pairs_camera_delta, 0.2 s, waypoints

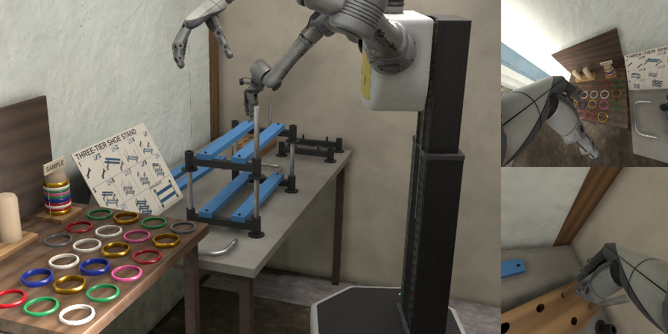R -2 -241 2832, -1 95 31, -28 -30 91, 8, tips 16 36 134, 25 59 135, 7 60 135, -11 46 60. L -114 -272 1581, 14 93 34, 96 -21 19, 104, tips 9 10 133, 25 -112 135, 6 -113 135, -11 -113 131. Base. Camera 809, 0 -95 -31

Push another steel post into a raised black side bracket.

R: position x=-7 y=+0 z=-25 grip=-8 thumb thumb_x=+0 thumb_y=+11 thumb_z=-4 index index_x=-1 index_y=-5 index_z=-2 middle middle_x=-1 middle_y=-6 middle_z=-3 ring ring_x=+0 ring_y=+0 ring_z=+0 | L: position x=+0 y=+0 z=+0 rotation rx=+0.1 ry=+0.0 rz=+0.0
